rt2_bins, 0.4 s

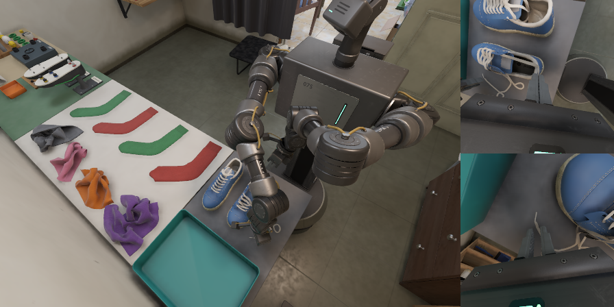R 560 63 43, 0 0 -100, -57 -82 0, 14. L 332 -52 140, 27 -23 -93, -96 -8 -26, 0. Base. Camera 767 148 920, -41 -39 -83, -65 76 -4

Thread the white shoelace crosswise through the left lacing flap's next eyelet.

0 132 126 121 128 126 124 223 128 128 128 128 128 128 254 128 128 128
